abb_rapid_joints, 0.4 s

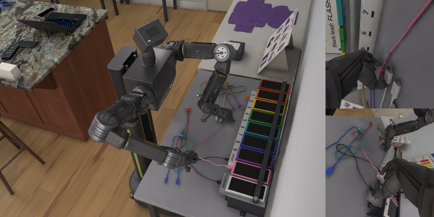R joints 4 119 -28 119 -21 40 64, 385 -347 160, 34 0 -94, 0 100 0, 16, tips 14 19 91, 14 59 92, 6 37 62, -8 34 55, -18 33 50. L joints 105 1 -144 119 50 -81 113, 428 115 0, 7 55 -83, -99 12 0, 14, tips 13 -21 91, 14 -58 91, 5 -36 63, -8 -33 56, -18 -33 50. Torso joints 740. Base. Camera 712 -1091 1370, -35 61 -71, 91 39 -11
T_ROB_R: MoveAbsJ [4.2,119.0,-27.6,119.3,-21.1,40.4,63.9], vmax, fine, tool0;
T_ROB_R: g_MoveTo 15.8;
T_ROB_R: Set_thumb [14.1,19.4,90.9];
T_ROB_R: Set_index [14.0,58.8,91.5];
T_ROB_R: Set_middle [5.6,36.7,62.2];
T_ROB_R: Set_ring [-8.2,34.1,55.2];
T_ROB_R: Set_little [-18.0,32.8,50.0];
T_ROB_L: MoveAbsJ [104.5,1.3,-144.4,119.1,50.1,-80.9,113.4], vmax, fine, tool0;
T_ROB_L: g_MoveTo 13.9;
T_ROB_L: Set_thumb [13.1,-20.6,90.5];
T_ROB_L: Set_index [14.2,-57.8,91.2];
T_ROB_L: Set_middle [5.1,-36.4,62.7];
T_ROB_L: Set_ring [-8.3,-33.4,55.7];
T_ROB_L: Set_little [-18.3,-32.6,50.4];
Set_torso [739.9];
Set_base [0.0,0.0,0.0];

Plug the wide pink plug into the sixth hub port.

T_ROB_R: MoveAbsJ [4.2,119.0,-27.6,119.2,-21.0,40.5,63.9], vmax, fine, tool0;
T_ROB_R: g_MoveTo 16.1;
T_ROB_R: Set_thumb [14.2,19.3,90.9];
T_ROB_R: Set_index [13.7,58.8,91.5];
T_ROB_R: Set_middle [5.6,36.7,62.3];
T_ROB_R: Set_little [-17.8,32.9,50.1];
T_ROB_L: MoveAbsJ [104.4,1.3,-144.5,119.0,50.1,-80.8,113.4], vmax, fine, tool0;
T_ROB_L: g_MoveTo 7.2;
T_ROB_L: Set_thumb [15.1,-25.6,90.5];
T_ROB_L: Set_index [15.2,-53.8,92.2];
T_ROB_L: Set_middle [5.0,-36.4,62.8];
T_ROB_L: Set_little [-18.0,-32.7,50.7];
